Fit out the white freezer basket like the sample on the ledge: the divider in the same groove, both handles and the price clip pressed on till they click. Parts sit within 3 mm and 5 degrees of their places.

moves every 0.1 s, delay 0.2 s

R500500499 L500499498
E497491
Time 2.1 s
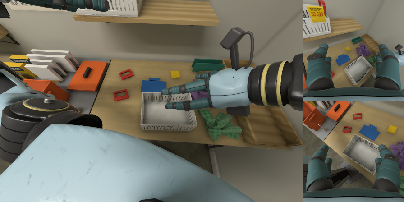C561 R524554290451573547581519555112t519434631i519566631m481566631r481434631e611559251 L470513310567539563573478436112t519566631i519434631m481434631r481566631e390550298 E525560

E489471
R501499498 E482453
L501500499 E481450
E487465
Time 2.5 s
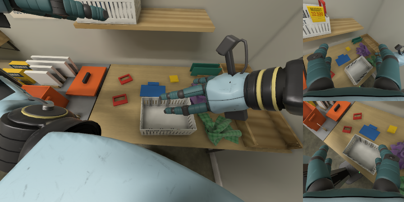C557 R522556289450573546580519557112t519434631i519566631m481566631r481434631e611560253 L468514309566539565575478437112t519566631i519434631m481434631r481566631e389551295 E524557

hold
R500500499
hold
hold
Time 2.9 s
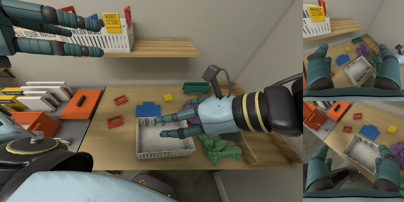C549 R519558288447573543577519561112t519434631i519566631m481566631r481434631e610563257 L464517305562539568578478442112t519566631i519434631m481434631r481566631e385554286 E520548

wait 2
R497509509501502499500t500505500i500495500m500495500r500505500
R494519520501504499500
R489530534501507498500t500505500
R486537543502509497500t500504500i500496500m500496500r500504500
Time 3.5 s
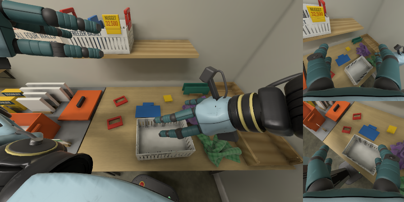C549 R518560290448573544577519560111t519437631i519564631m481564631r481436631e609563257 L464517305562539568578478442112t519566631i519434631m481434631r481566631e385554286 E520548

R484542548502510496500t500501500i500499500m500499500r500501500
R484544550503511496500t500513502i500480503m500480503r500520503
R484544551503511496500t500502500i500498500m500498500r500502500
R484544551504511496500t500517502i500474502m500474502r500526502
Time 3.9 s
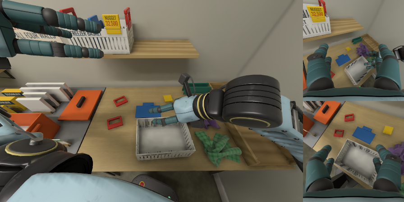C549 R514573306456575549584515552102t519441631i519559632m481559632r481441632e604567261 L464517305562539568578478442112t519566631i519434631m481434631r481566631e385554286 E520548

R483545551504512497500t500495499i500506498m500506498r500494498
R483545550505513497500i500507498m500507498r500493498
R483545551505513497500t500491498e467512515
R483545550506513497500e465512514
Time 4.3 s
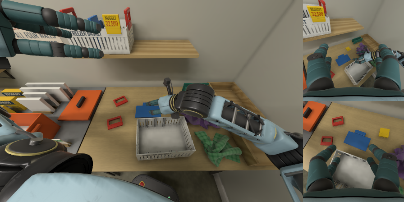C549 R508589324466575557591510541081t519449633i519546633m481546633r481454633e595572267 L464517304562539568578478442112t519566631i519434631m481434631r481566631e385554286 E520548

R484544551506514497500e461512513
R484544551507515498500e457513512
R484544550508515498500e453512510
R485544549508515498500e449511508
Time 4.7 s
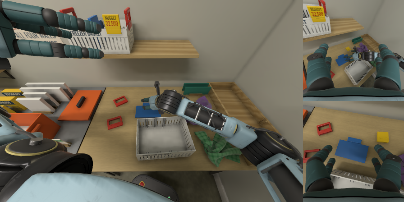C549 R502605343479573565597505526097t519443631i519556631m481556631r481444631e583577272 L464517304562539568578478442112t519566631i519434631m481434631r481566631e385554286 E520548

R486541546508513498500e447509505
R488538541508512499500e447507502
R490533531506509499500
R493527521505507500500
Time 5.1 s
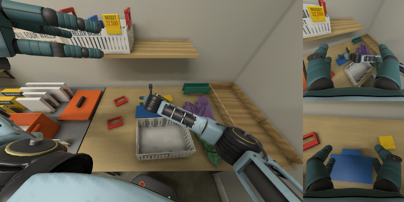C549 R497620361493568573600501509097t519443631i519557631m481557631r481443631e566580275 L464517304562539568578478442112t519566631i519434631m481434631r481566631e385553285 E520548

R497516511
hold
hold
R501500499
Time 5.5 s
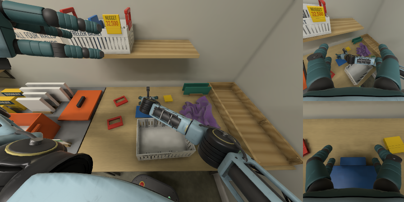C549 R495629368499564577600500501097t519443631i519557631m481557631r481443631e552582275 L464517304562539568578478442112t519566631i519434631m481434631r481566631e386553285 E520548

hold
R500500499
R500504499
R500508499500499499500
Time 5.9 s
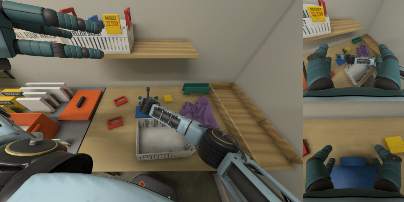C549 R495629369499564577600500501097t519443631i519557631m481557631r481443631e551582275 L464517304562539568578478442112t519566631i519434631m481434631r481566631e385553285 E520548

R500511500
R500510500
R500509499
R500506498
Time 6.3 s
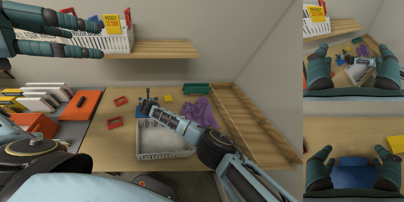C549 R495632369499564577600499502097t519443631i519557631m481557631r481443631e550583274 L464517304562539568578478442112t519566631i519434631m481434631r481566631e385553285 E520548

R501503498
R501501499
hold
hold
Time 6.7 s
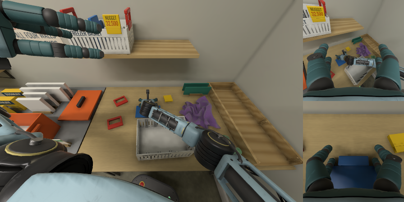C549 R495635369499564577600499502097t519443631i519557631m481557631r481443631e549584274 L464517304562539568578478442112t519566631i519434631m481434631r481566631e386553285 E520548

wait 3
R501498498
R501498497
hold
hold
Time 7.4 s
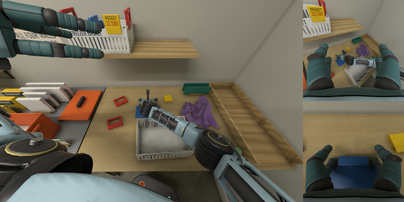C549 R495635369499564577600499502097t519443631i519557631m481557631r481443631e549584274 L464517304562539568578478442112t519566631i519434631m481434631r481566631e386553285 E520548

hold
Rt500502501i500498501m500498500r500502500
Rm500495501r500505501
Rt500501501
Ri500499501m500495501r500505501
Rt500499501m500495501r500505501
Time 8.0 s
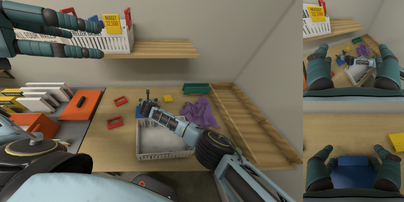C549 R495634369499564577600499502095t519445632i519555632m481554632r481446632e549584274 L464517304562539568578478442112t519566631i519434631m481434631r481566631e386553285 E520548

Rt500498501m500495501r500505501
Rt500498500i500501500m500495501r500505501
Rt500496500i500502500m500495501r500505501
Rt500496499m500495501r500505501
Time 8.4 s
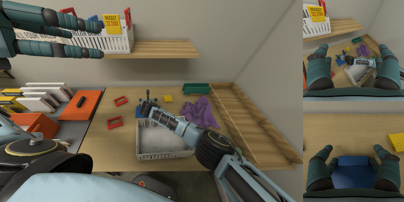C549 R495634369499564577600499502096t519443633i519555633m481549633r481451633e549584274 L464517304562539568578478442112t519566631i519434631m481434631r481566631e386553285 E520548

Rt500496499m500495500r500505500
Rt500496499i500502500
hold
Rt500497500i500502500
R501498499t500497500i500508499m500496501
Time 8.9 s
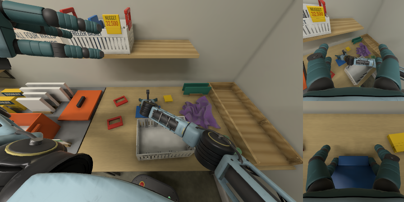C549 R495634369499564577600499502104t519437632i519557633m481546633r481453633e549584274 L464517304562539568578478442112t519566631i519434631m481434631r481566631e386553285 E520548

R501493498499500500500
R501487498
R500480497498500500500t500500499r500504501
R500476496497500500500e507489506
R500471493496500500500
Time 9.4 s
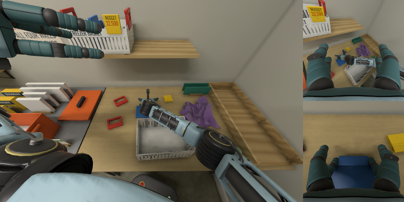C549 R495633369499564577600499502112t519434632i519565632m481547634r481453633e550583274 L464517304562539568578478442112t519566631i519434631m481434631r481566631e386553285 E520548

R501468491495500500500
R501466488495500500500
R500465485495500500500
R501467483495500500500
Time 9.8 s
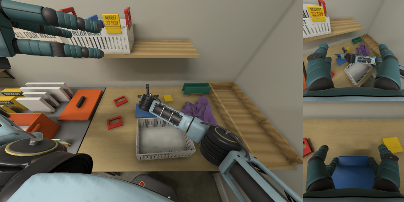C549 R495623367499568574600499502112t519434631i519566632m481546634r481453633e553579276 L464517304562539568578478442112t519566631i519434631m481434631r481566631e385553285 E520548

R501470482495500500500e510489504
R501476483496500500500
R501481486
R500488490
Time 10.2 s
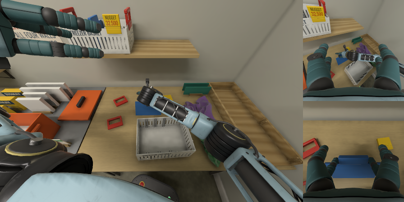C549 R495612362499572569600500502112t519434631i519566632m481546634r481453633e557576277 L464517304562539568578478442112t519566631i519434631m481434631r481566631e385553285 E520548

R500493495499500500500
hold
hold
hold
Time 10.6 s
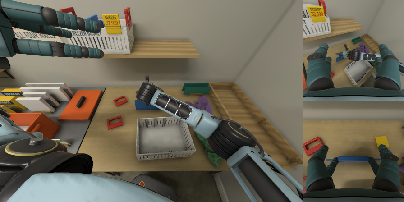C549 R495607358499573568600500502112t519434631i519566632m481546634r481453633e559575278 L464517304562539568578478442112t519566631i519434631m481434631r481566631e385553285 E520548

Rm500486499r500514499
Rm500485499r500516499
Rr500515499
hold
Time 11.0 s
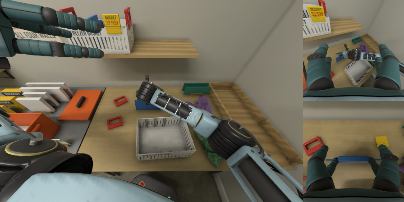C549 R495607358499574568600500502112t519434631i519566632m481546634r481454633e559575278 L464517304562539568578478442112t519566631i519434631m481434631r481566631e385553285 E520548

hold
hold
hold
hold
